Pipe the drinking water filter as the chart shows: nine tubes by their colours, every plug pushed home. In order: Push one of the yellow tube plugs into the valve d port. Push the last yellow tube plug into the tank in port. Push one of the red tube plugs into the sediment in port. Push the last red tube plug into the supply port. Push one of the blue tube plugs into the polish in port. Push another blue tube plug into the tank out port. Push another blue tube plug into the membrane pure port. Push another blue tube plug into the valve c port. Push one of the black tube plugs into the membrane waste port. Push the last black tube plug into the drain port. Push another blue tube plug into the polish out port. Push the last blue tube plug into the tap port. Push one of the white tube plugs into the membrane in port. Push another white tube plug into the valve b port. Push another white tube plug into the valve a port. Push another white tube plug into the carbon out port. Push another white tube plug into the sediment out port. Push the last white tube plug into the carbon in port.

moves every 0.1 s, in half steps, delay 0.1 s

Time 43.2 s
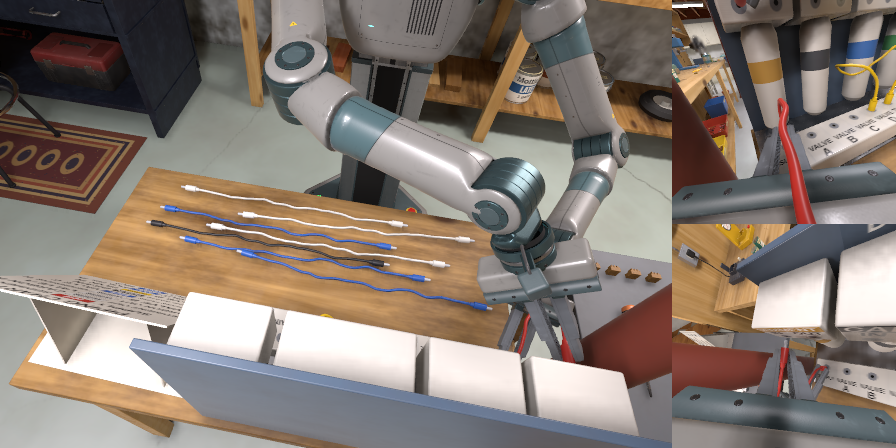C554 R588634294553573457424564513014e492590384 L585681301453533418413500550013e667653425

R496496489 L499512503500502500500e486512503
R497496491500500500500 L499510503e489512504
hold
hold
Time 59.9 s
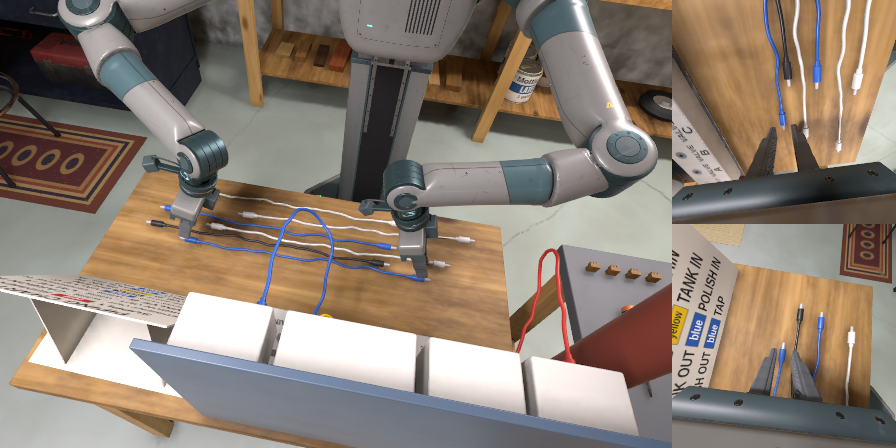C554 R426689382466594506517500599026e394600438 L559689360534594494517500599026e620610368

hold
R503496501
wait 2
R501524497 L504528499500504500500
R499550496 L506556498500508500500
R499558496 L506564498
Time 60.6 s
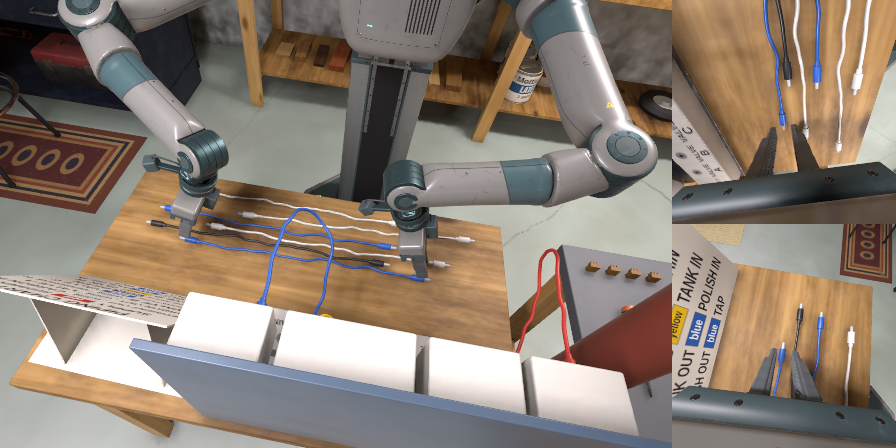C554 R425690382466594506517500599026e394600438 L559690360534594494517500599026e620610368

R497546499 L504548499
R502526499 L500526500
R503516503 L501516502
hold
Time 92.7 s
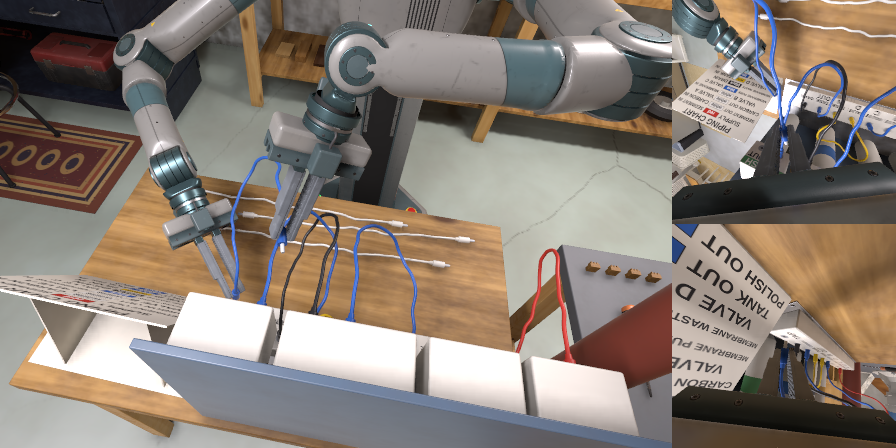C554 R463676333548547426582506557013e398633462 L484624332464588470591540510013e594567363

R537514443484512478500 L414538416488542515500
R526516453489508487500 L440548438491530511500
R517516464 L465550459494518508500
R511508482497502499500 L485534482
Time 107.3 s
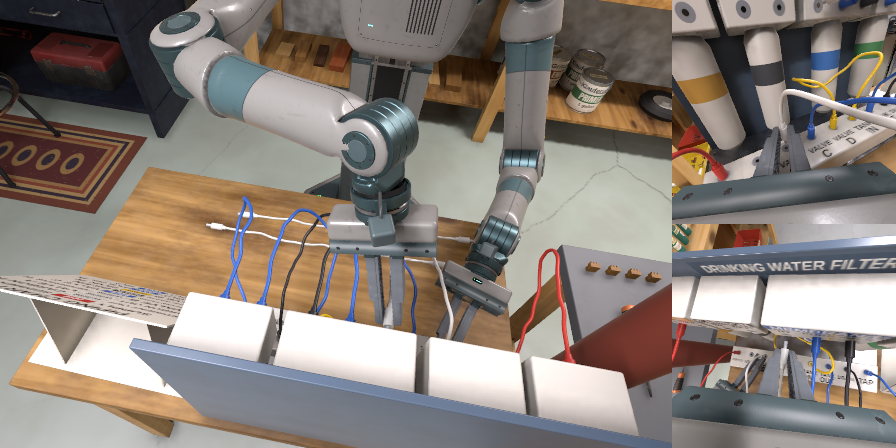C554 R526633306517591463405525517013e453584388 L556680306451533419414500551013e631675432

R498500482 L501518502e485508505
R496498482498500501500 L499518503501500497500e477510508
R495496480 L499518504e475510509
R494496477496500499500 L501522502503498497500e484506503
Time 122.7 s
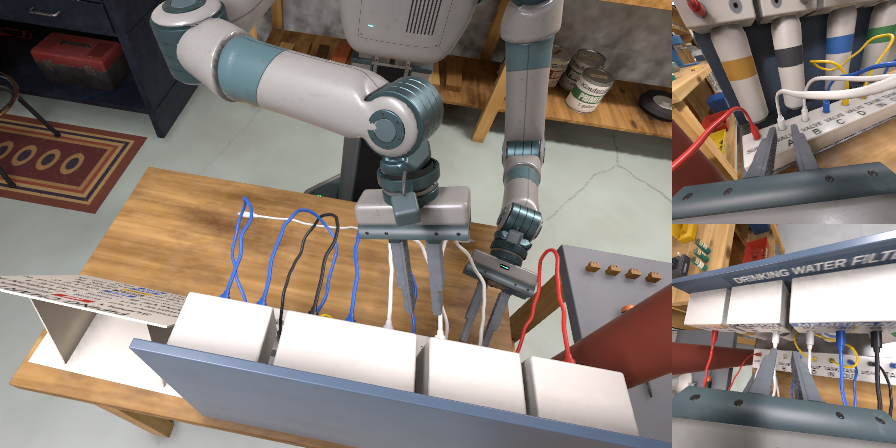C554 R536626310523589460410535525026e455578388 L576682316458538418412504547026e637678446

R425504636511542507500 L516498581525528457500
R423514637511544509500 L517502579527530455500
R421526638513544508500 L519502580527530455500
R422532635513544508500 L519500580527530455500
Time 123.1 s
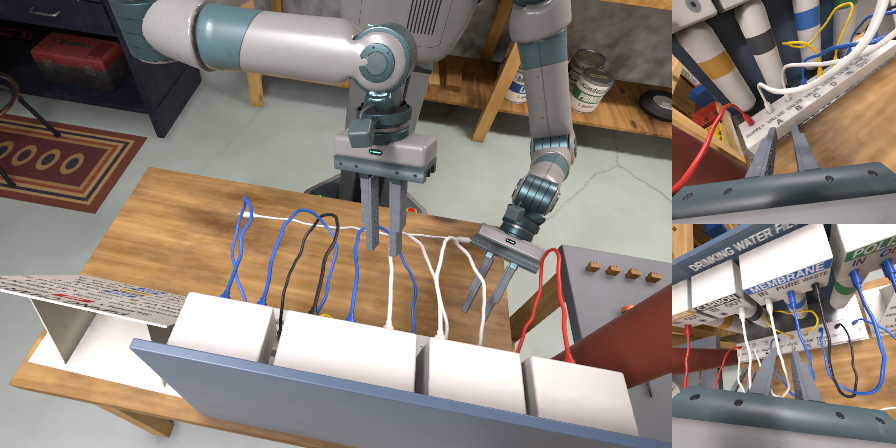C554 R523626334510591460418530549026e440574393 L579682330458559431423518562026e653670443

R420540634513544508500 L521500579527530457500
R418548630513546508500 L521500579527530455500
R414558623512546511500 L521500579527530455500
R411568616512546511500 L519500580527530455500
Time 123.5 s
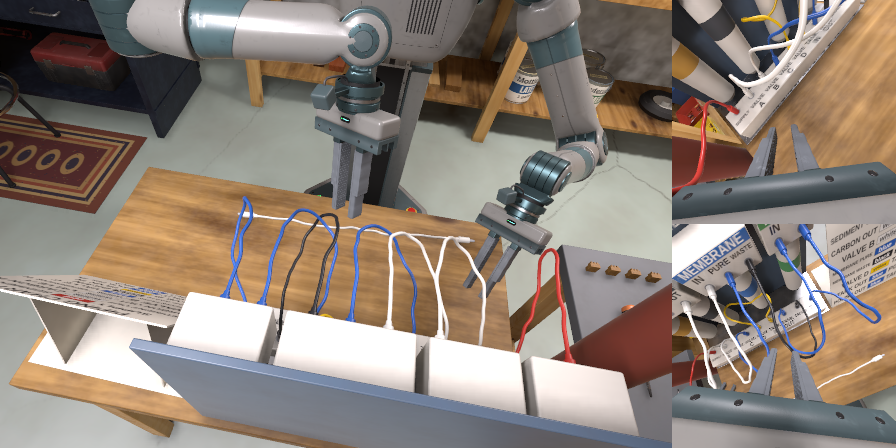C554 R510633356496594466433523571026e431575398 L583682344466579448442526577026e663660434

R408576606511546509500 L517498581529530454500
R407586598513546508500 L517496581529530454500e498454422
R403592587513546508500e451542536 L515496580529530454500e501442413
R401596581511544509500e450526539 L517496579527528455500e500432409
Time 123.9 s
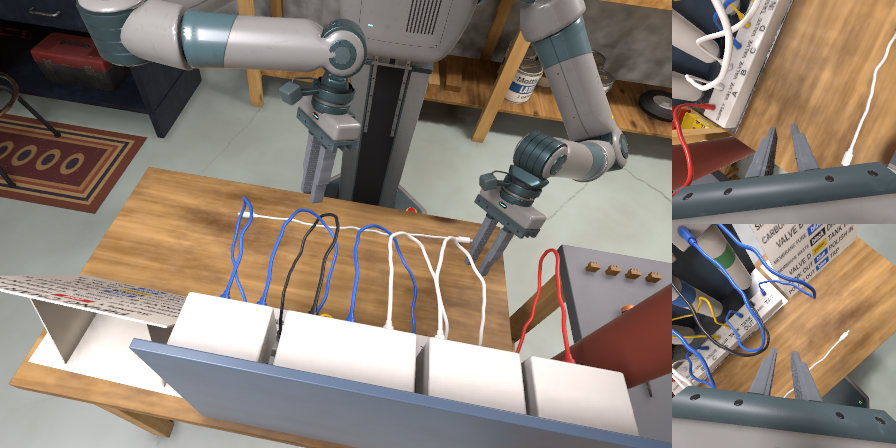C554 R494647374483595475454515588026e423582403 L586682358482592466464526590026e665653423

R399594575511544509500e446526546 L517496581527528455500e494430409
R397592576511544509500e444540551 L517496581527528455500e482436411
R397590574511544509500e444552558 L515498580527528455500e470442415
R400588573509544507500e445552561 L514502578527528457500e463436413
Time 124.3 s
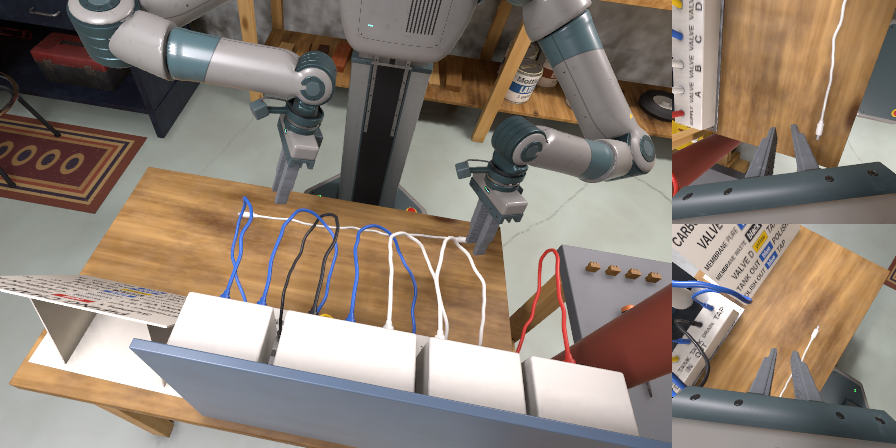C554 R477664387473595487479507598026e414587411 L589681372504598481486519597026e664642408

R407590568509542507500 L511508574527528457500e460426408
R414592564509538507500 L512516570526526459500e454424410
R435590550506530506500 L511532557520520466500e457444430
R457580534504520505500 L510542541515514476500e465466455
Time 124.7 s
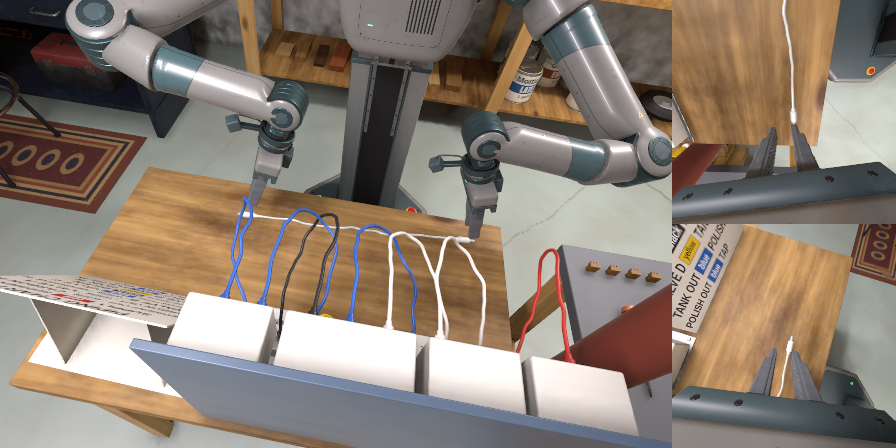C554 R461680399467594500504501600026e405597422 L590684384526596493506506600026e658630393

R481554519 L507536525e479484477
R494526508501504502500
L503506503502500499500
hold
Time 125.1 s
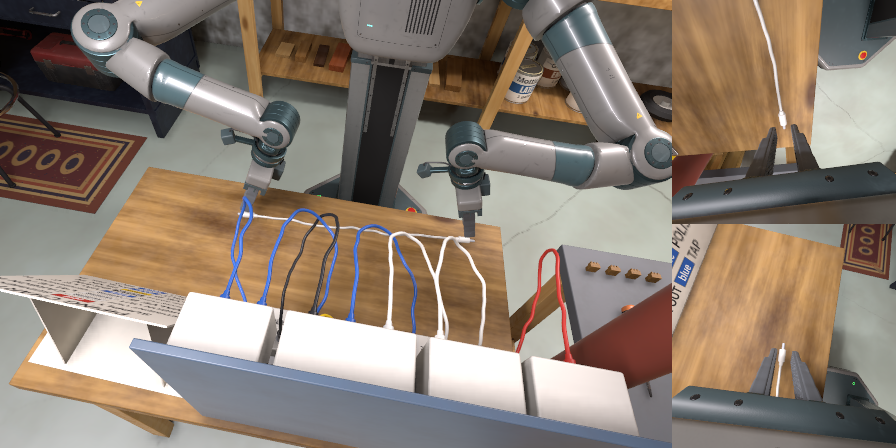C554 R457689402466594504510500599026e403602426 L592689388534594496510501599026e653626387

hold
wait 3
R502498499
hold
hold
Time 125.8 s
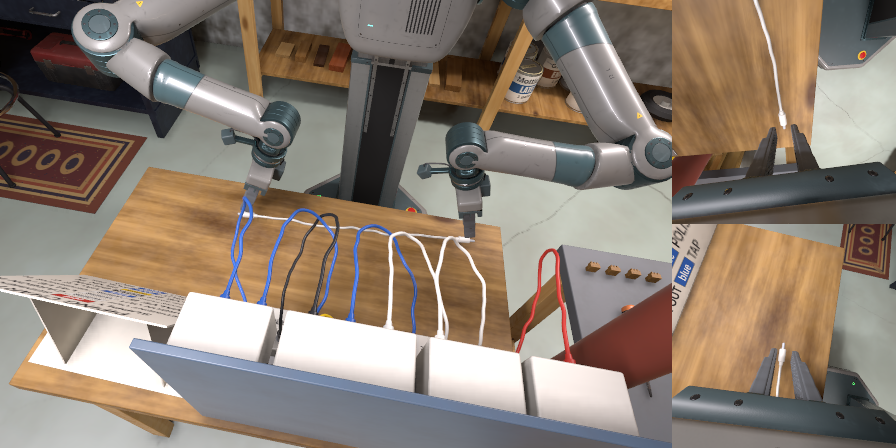C554 R457689402466594504510500599026e403603426 L592689388534594496510500599026e653626387

hold
R500526500499502498500 L503528501e498492494
R499552498 L504554499e496482489
R499560498 L504560499e494484489
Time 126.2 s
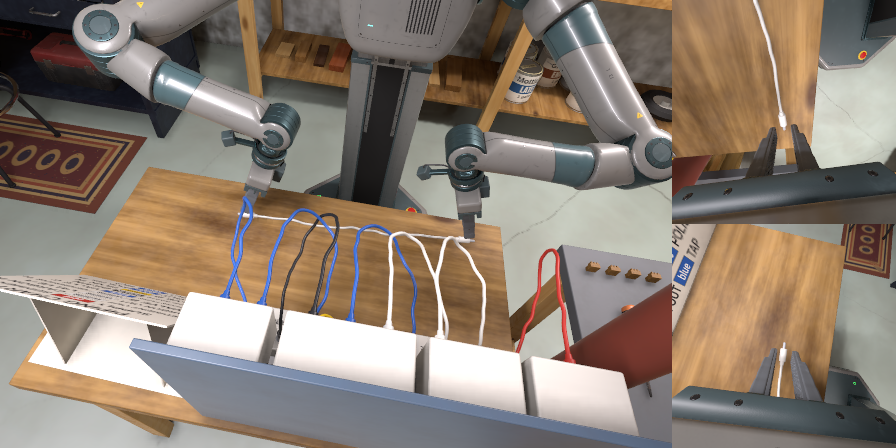C554 R457692402466594504511500599026e403603426 L592692388534594496510500599026e653626387

R501546497 L501544497500500500500e494486489
R503528501 L501528502e495490491
R501516502 L501516502e495488491
hold
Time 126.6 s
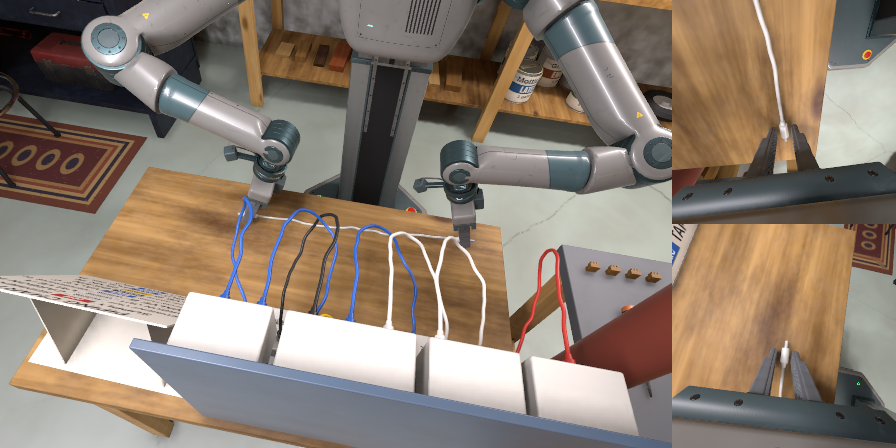C554 R457700401466594504511500599026e405608426 L592700387535594497510500599026e652623385

hold
R501500502
R501500502500500500474 L498498501500500500474
hold
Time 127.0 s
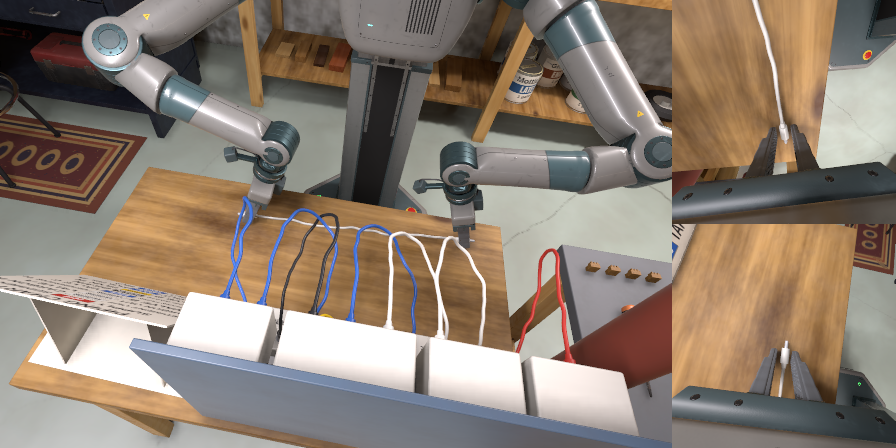C554 R457700401466594504511500599026e405608427 L592701388534594497510500599026e652622385

R501498502
L501498502
hold
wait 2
R509468497497496499500 L500476500500504500500e499474485
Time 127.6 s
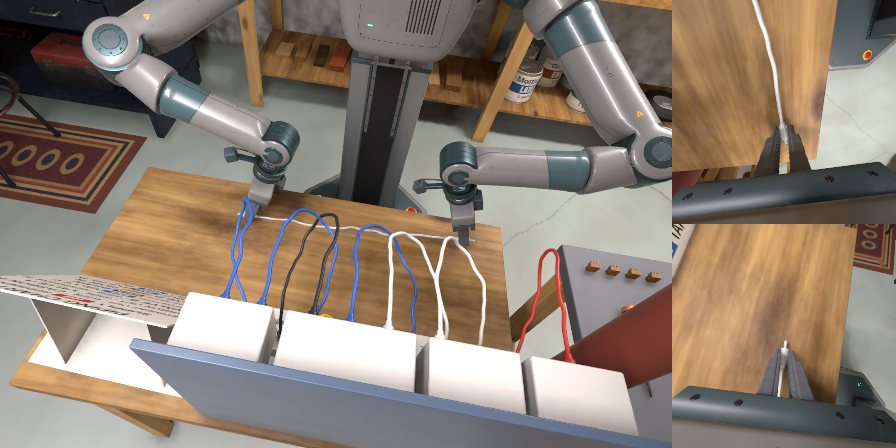C554 R457700401466594504511500599013e405608427 L592701387534594497510500599013e652622385

R524434490495492498500 L496452495499508503500e496444472
R545402478491482493500 L495426485499518503500e494410458
R567388468489472491500 L493414475499530503500e497404461
R585384458485464488500 L492408458499538503500e502406470
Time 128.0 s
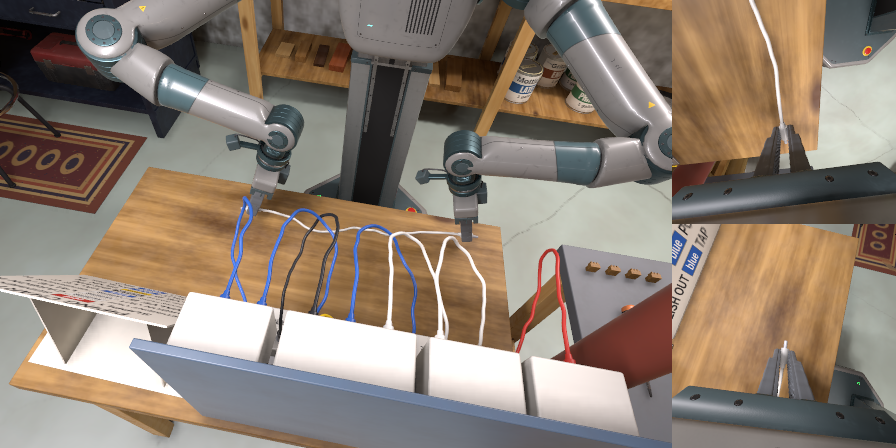C554 R462689399469595498504504600013e404604425 L591692386533594493517501598013e652615381

R596384452483462489500 L490408446498544505500e511418483
R602388446483462487500 L490412434498546505500
R605392442483460487500 L490418427498546505500
R605396438482460485500 L487424420497546503500
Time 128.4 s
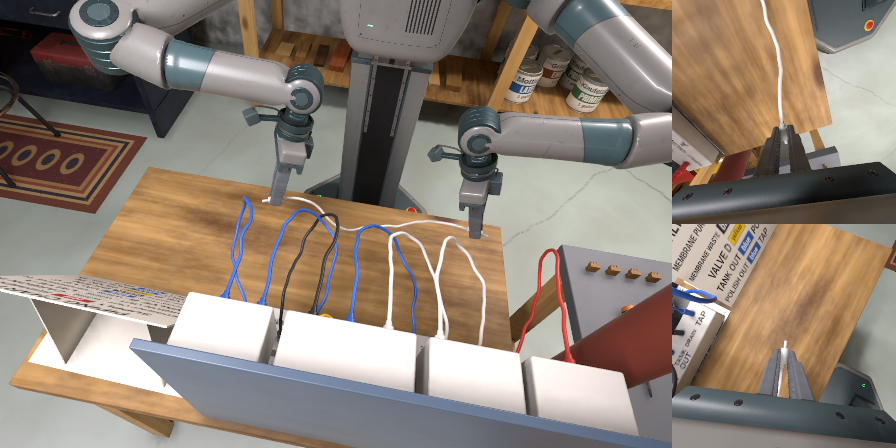C554 R478669390478596482482514597013e409594416 L589677376527595484543503590013e653599377

R607398435482460485500 L486430416495546504500
R608400433482460485500 L487434414495546504500
R608402428482458485500e540444463 L484436410496546506500
R607404423482458485500 L482436411496546506500e520448508
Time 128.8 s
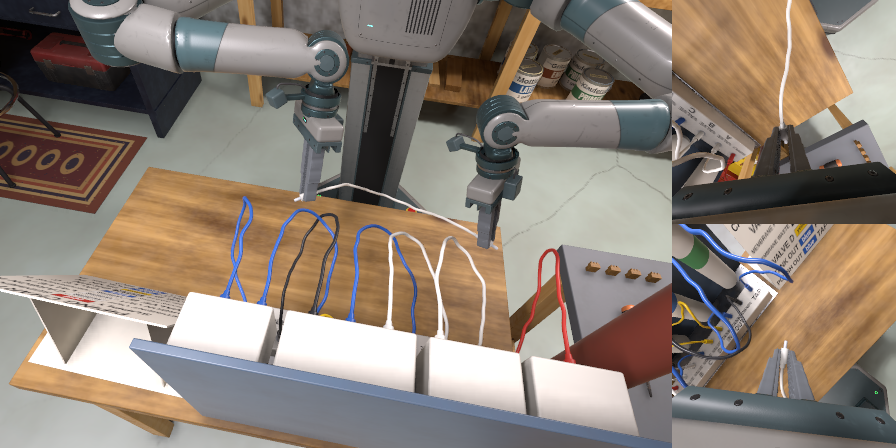C554 R497652378492595468461526588013e417585408 L587665361519595476566506575013e657588377

R605408419482460485500 L478434412496546506500e518464509
R604410411482460485500 L475430416496548506500e511468507
R603418405480460484500 L474432418495548504500
R600426398480460484500 L477432417495548504500
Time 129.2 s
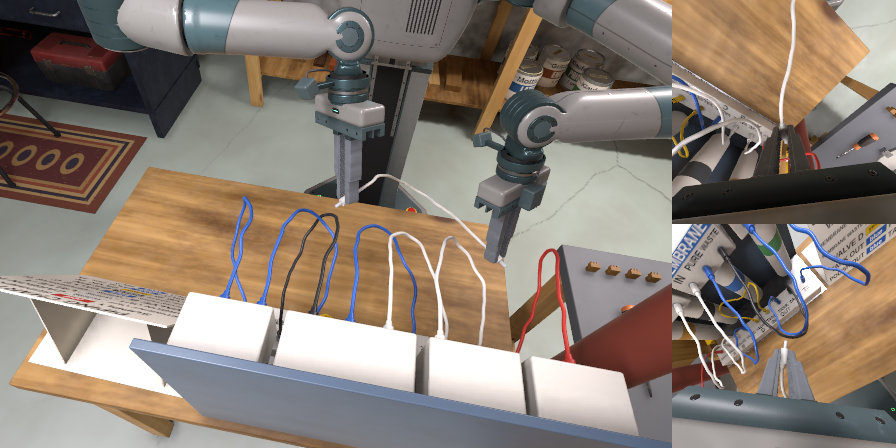C554 R515636362508591459443538573013e425575402 L583653345508595470584509553013e660581379

R596432392480460484500 L481434414496546506500
R593444385480460484500 L482436413496546506500
R591454377480460486500 L486440410496546506500
R589468374480460486500 L486442410495546504500
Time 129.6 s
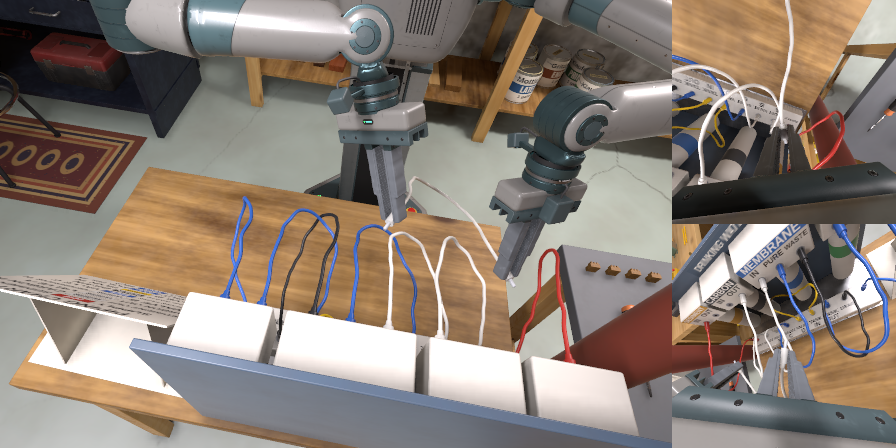C554 R532625343527584454431551552013e432573398 L579642330497595468595513527013e662576380

R586480370480460484500 L487446407495546504500
R582498370481460483500 L486450405495546504500
R575512370481462483500 L486456405495544504500
R566532380483470487500 L487470409495536504500
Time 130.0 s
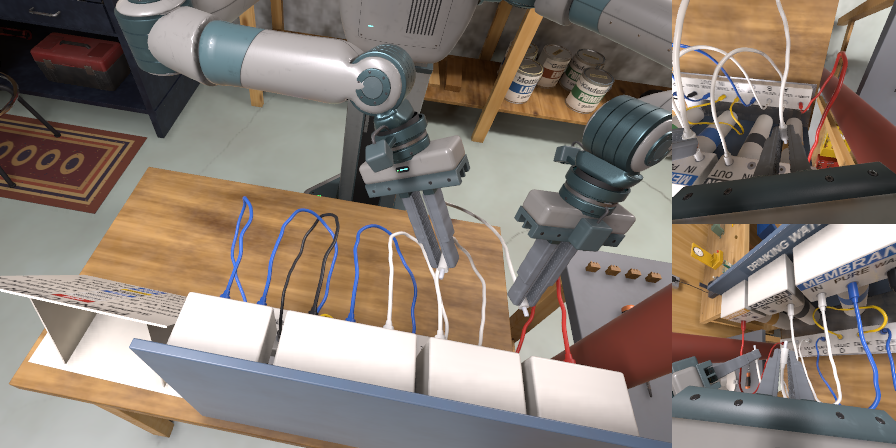C554 R548622320546577455426561529013e442578392 L577633313485594469599515499013e660573379

R554548394486478490500 L487486420497528503500
R537558424490488495500 L490506442
R520558453494494496500 L493516462498508501500
R505540479 L496514482
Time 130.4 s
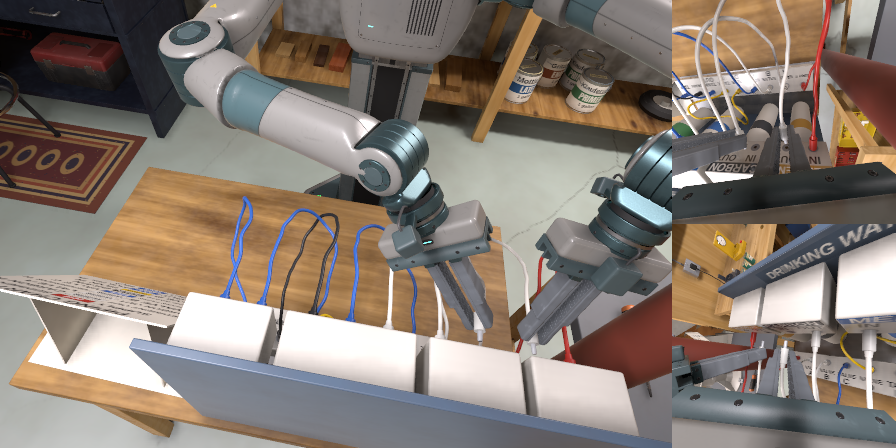C554 R557629302556571457426566514013e455587388 L575632299478593471597517484013e655574375

hold
R496504501 L497500503
hold
hold
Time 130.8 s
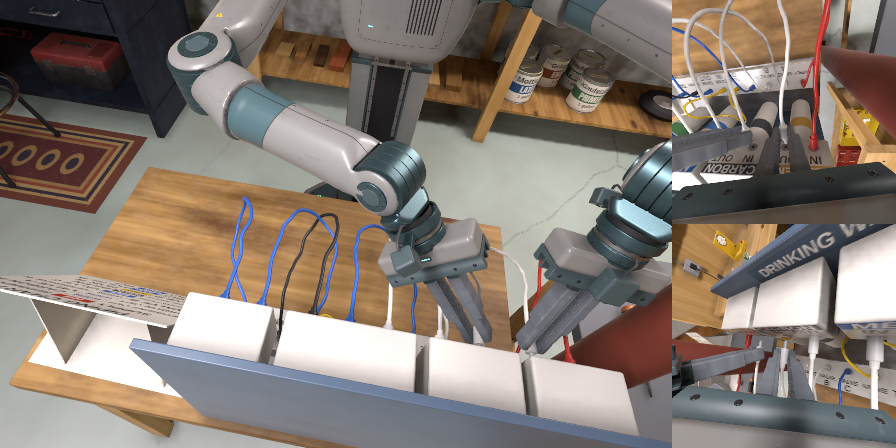C554 R558633300556570456427567513013e457591388 L575634298478593470597517483013e653575375

hold
hold
R498498505
R496498506 L495496504
hold
